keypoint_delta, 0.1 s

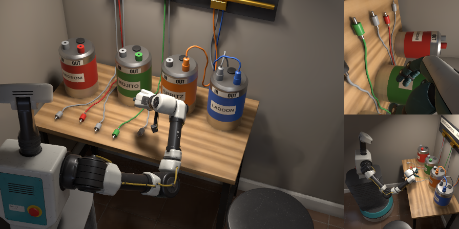R -68 1360 1470, 18 71 68, -96 -3 28, 39, tips 15 19 124, 24 74 125, 6 74 125, -10 40 66, -22 39 60. Base. Camera 2242, 2 69 72, 100 -3 0

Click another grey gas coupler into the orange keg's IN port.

R485519506500525465492526471t500499500i500500500m500500500l500500500 B500500500
